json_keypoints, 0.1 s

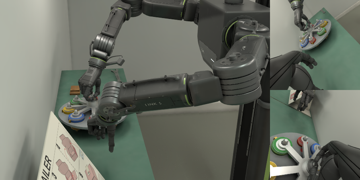R 539 0 882, -1 -2 -100, 62 78 -2, 6, tips 14 26 90, 15 53 92, 6 36 58, -8 33 52, -17 33 47. L 507 282 877, 0 0 -100, -34 94 0, 62, tips 13 -2 105, 20 -77 106, 5 -77 105, -9 -34 55, -18 -33 50. Base. Camera 539 1175 1419, -12 -91 -39, -99 13 1
{"right": {"points": [539.6, 2.0, 1002.1, 530.7, -10.3, 882.4, 546.9, 10.0, 881.9], "thumb": [13.8, 25.9, 89.9], "index": [14.8, 52.6, 91.6], "middle": [5.7, 36.4, 58.1], "ring": [-7.9, 33.2, 51.9], "little": [-17.1, 32.8, 47.3]}, "left": {"points": [507.4, 282.0, 996.6, 492.9, 320.9, 876.8, 521.0, 243.6, 876.5], "thumb": [13.0, -1.8, 104.7], "index": [20.1, -76.7, 105.7], "middle": [5.2, -76.8, 105.3], "ring": [-8.6, -34.3, 55.5], "little": [-17.7, -32.8, 49.9]}, "base": [0.0, 0.0, 0.000]}

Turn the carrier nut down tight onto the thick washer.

{"right": {"points": [538.7, 0.2, 1002.4, 529.6, -4.9, 882.5, 547.9, 3.1, 882.4], "thumb": [14.5, 32.5, 87.7], "index": [15.9, 44.9, 88.2], "middle": [5.7, 36.3, 56.5], "ring": [-7.9, 33.3, 50.5], "little": [-17.2, 32.8, 45.3]}, "left": {"points": [507.1, 281.3, 997.5, 492.6, 320.5, 877.7, 520.9, 242.9, 877.4], "thumb": [13.0, -2.0, 104.7], "middle": [5.2, -77.3, 105.7], "ring": [-8.7, -34.2, 54.8], "little": [-18.2, -33.1, 49.1]}}
